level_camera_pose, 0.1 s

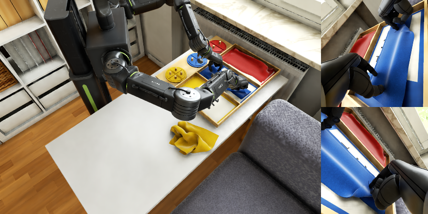R 348 905 744, 22 98 -1, 78 -17 60, 0, tips 17 37 68, 14 43 105, 5 37 63, -8 34 56, -19 32 50. L 252 903 882, 5 100 0, -100 5 3, 13, tips 13 -21 104, 13 -58 106, 6 -37 62, -8 -34 56, -18 -32 50. Base. Camera 926, -4 81 58, 100 5 0
R587726436522598499578483560000t500500500i500500500m500500500r500500500l500500500 L563726471505600500400505503013t500500500i500500500m500500500r500500500l500500500 B500500500

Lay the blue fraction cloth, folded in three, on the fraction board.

R587727434522598499579483560000i499498499m500499501 L563726471505600500400505503016t499503501r500500499
